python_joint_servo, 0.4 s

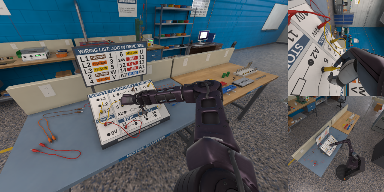R joints 104 72 -127 96 2 -1 37, 586 -338 178, 72 -24 -65, 46 87 19, 15, tips 12 20 104, 13 59 106, 6 37 62, -8 34 55, -18 33 49. Torso joints 720. Base. Head -43 35. Camera 115 -64 608, 60 -56 -58, -69 -73 0
arm.servo_j([1.817, 1.249, -2.221, 1.675, 0.036, -0.023, 0.647])
arm.gripper.move(0.015)
arm.move_thumb(0.012, 0.020, 0.104)
arm.move_index(0.013, 0.059, 0.106)
arm.move_middle(0.006, 0.037, 0.062)
arm.move_ring(-0.008, 0.034, 0.055)
arm.move_little(-0.018, 0.033, 0.049)
torso.move(0.720)
base.move(0.000, 0.000, 0.000)
head.move(-0.755, 0.612)

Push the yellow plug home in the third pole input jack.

arm.servo_j([1.907, 1.193, -2.360, 1.587, 0.113, 0.087, 0.688])
arm.gripper.move(0.016)
arm.move_index(0.012, 0.058, 0.106)
arm.move_little(-0.018, 0.033, 0.050)
head.move(-0.752, 0.613)
